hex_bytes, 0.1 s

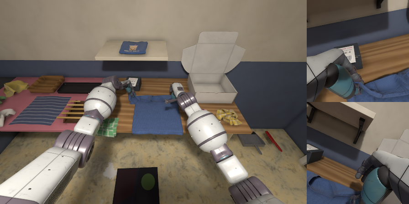R 129 615 729, -14 86 49, 7 -49 87, 50, tips 22 23 153, 30 93 154, 6 93 154. L -156 681 817, 38 92 6, 3 5 -100, 0, tips 18 -46 154, 31 -61 154, 6 -63 153. Base. Head 0 43. Camera 1504, 0 68 73, 100 0 0

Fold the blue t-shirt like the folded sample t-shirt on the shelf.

85E7AB7E87C97DE7E8943800800800800800800800800800800800800800800800FFF800800800800800800800800800800800800800800
